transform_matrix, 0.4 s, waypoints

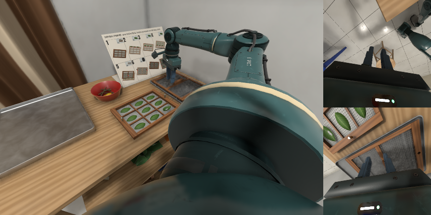R 374 -598 82, 0 1 -100, 86 -51 0, 36. L 385 321 112, -1 0 -100, -88 -48 1, 22. Base. Head -56 42. Camera 76 -69 412, 42 -62 -67, -83 -56 0
right matrix: 0.512 0.859 -0.001 0.374 0.859 -0.512 0.008 -0.598 0.006 -0.004 -1.000 0.082; gripper: 0.036
left matrix: 0.477 -0.879 -0.008 0.385 -0.879 -0.477 0.001 0.321 -0.005 0.007 -1.000 0.112; gripper: 0.022
base: 0.000 0.000 0.000
head: -0.977 0.731

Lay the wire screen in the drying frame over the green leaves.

right matrix: 0.276 0.961 -0.002 0.359 0.961 -0.276 0.004 -0.675 0.004 -0.003 -1.000 0.067
left matrix: 0.477 -0.879 -0.008 0.385 -0.879 -0.477 0.002 0.321 -0.006 0.006 -1.000 0.112
